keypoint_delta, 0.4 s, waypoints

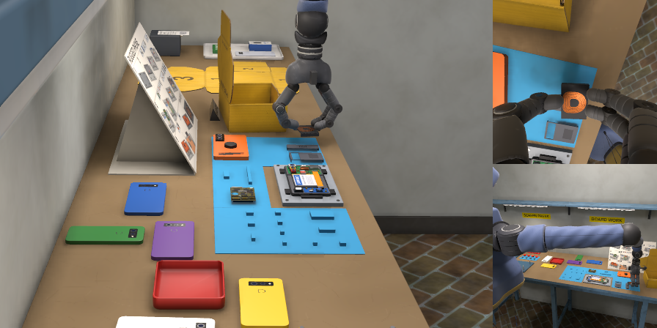R 161 579 1935, 0 100 0, 98 0 20, 35, tips 0 -30 159, 15 28 160, -15 28 160. Base. Camera 622, 1 33 94, 100 -3 0

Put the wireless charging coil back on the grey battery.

R491497390524501484477501514t500502499i500499499m500498500 B500500500
